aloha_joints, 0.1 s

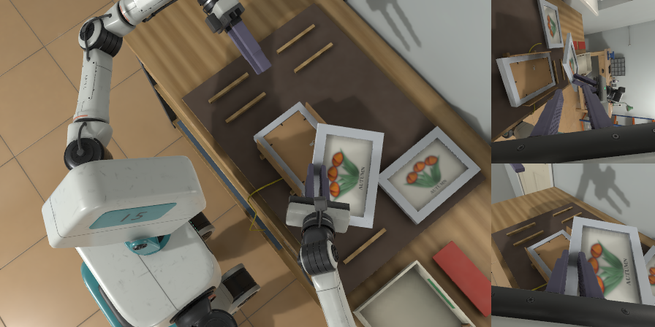R joints 77 65 -56 135 -101 57 32, 452 -93 1001, 56 63 -54, 70 -71 -10, 17. L joints 90 55 -60 81 -39 82 38, 489 157 1108, 1 -91 -42, 0 -42 91, 38. Torso joints 236. Base. Camera 162 -298 2160, 14 27 -95, 79 -61 -5
[1.567, 0.957, -1.042, 1.421, -0.685, 1.436, 0.660, 0.30, 1.338, 1.127, -0.971, 2.357, -1.758, 0.989, 0.566, 0.14, 0.236, 0.000, 0.000, 0.000]

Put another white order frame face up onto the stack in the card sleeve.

[1.567, 0.957, -1.042, 1.421, -0.684, 1.437, 0.661, 0.30, 1.306, 1.125, -0.950, 2.310, -1.625, 0.902, 0.351, 0.00, 0.236, 0.000, 0.000, 0.000]
